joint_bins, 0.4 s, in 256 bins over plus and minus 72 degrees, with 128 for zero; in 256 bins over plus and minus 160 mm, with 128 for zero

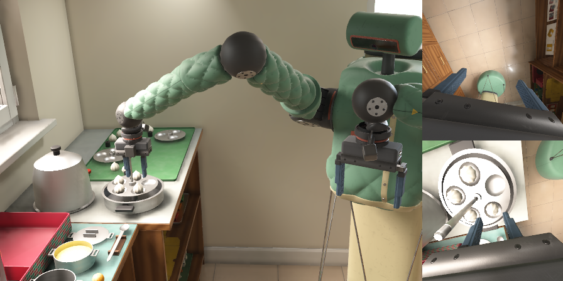R joints 122 -4 112 116 -113 -61 -124, 513 -681 129, -1 0 -100, -42 91 0, 45. L joints 112 42 -91 110 110 -97 69, 685 134 323, 0 0 -100, 0 -100 0, 110. Torso joints 529. Base. Camera 1647 388 830, -77 -52 -36, -54 84 -5

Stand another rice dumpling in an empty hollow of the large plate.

128 129 129 128 130 129 127 110 128 128 128 128 128 128 128 255 128 128 128 128
